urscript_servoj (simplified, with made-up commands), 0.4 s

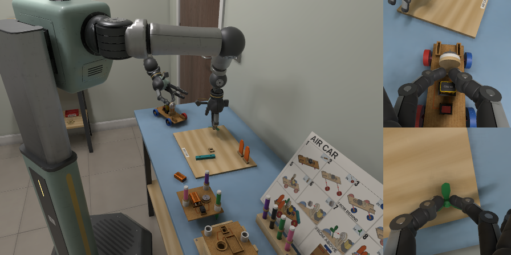R joints 90 49 -120 93 -58 -1 90, 523 -326 57, 2 3 -100, 74 68 3, 7, tips 0 -14 145, 23 96 134, 0 11 146, -23 96 135. L joints 58 24 -76 73 -59 18 115, 519 -52 94, -20 -74 -64, -96 27 0, 3, tips 0 11 145, 23 -103 129, 0 -9 147, -23 -103 129. Torso joints 833. Base. Camera -479 -930 743, 69 51 -52, 60 -80 2
right: servoj([1.5676, 0.8590, -2.0929, 1.6171, -1.0122, -0.0171, 1.5786])
right: rq_move(240)
right: set_thumb([0.000, -0.014, 0.145])
right: set_index([0.023, 0.096, 0.134])
right: set_middle([0.000, 0.011, 0.146])
right: set_ring([-0.023, 0.096, 0.135])
left: servoj([1.0188, 0.4212, -1.3201, 1.2761, -1.0273, 0.3148, 2.0149])
left: rq_move(250)
left: set_thumb([0.000, 0.011, 0.145])
left: set_index([0.023, -0.103, 0.129])
left: set_middle([0.000, -0.009, 0.147])
left: set_ring([-0.023, -0.103, 0.129])
set_torso([0.833])
set_base([0.000, 0.000, 0.0000])

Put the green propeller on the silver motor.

right: servoj([1.4476, 1.0654, -1.9531, 1.6975, -0.7620, 0.1774, 1.7074])
right: rq_move(249)
right: set_thumb([0.000, -0.013, 0.144])
right: set_middle([0.000, 0.009, 0.146])
right: set_ring([-0.023, 0.099, 0.133])
left: servoj([1.0178, 0.4194, -1.3219, 1.2708, -1.0260, 0.3163, 2.0115])
set_torso([0.834])
set_base([0.000, 0.000, 0.0003])
